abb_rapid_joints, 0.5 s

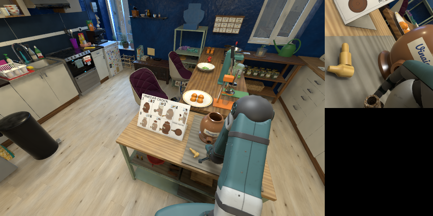R joints 20 41 136 -36 -19, 461 -144 920, -1 -21 -98, 100 -8 0, 11, tips 15 29 125, 16 66 125, 7 44 67. Torso joints 764. Base. Camera 24 173 1724, 76 0 -65, 0 -100 0
MoveAbsJ [20.2,41.2,135.6,-35.7,-19.4], vmax, fine, tool0;
g_MoveTo 11.0;
Set_thumb [15.4,28.8,124.8];
Set_index [15.5,66.1,125.4];
Set_middle [6.7,43.6,67.2];
Set_torso [763.6];
Set_base [0.0,0.0,0.0];

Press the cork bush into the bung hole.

MoveAbsJ [20.4,46.2,132.5,-35.8,1.0], vmax, fine, tool0;
g_MoveTo 0.0;
Set_thumb [15.7,33.6,123.7];
Set_index [15.7,61.5,124.5];
Set_middle [6.6,43.6,67.1];
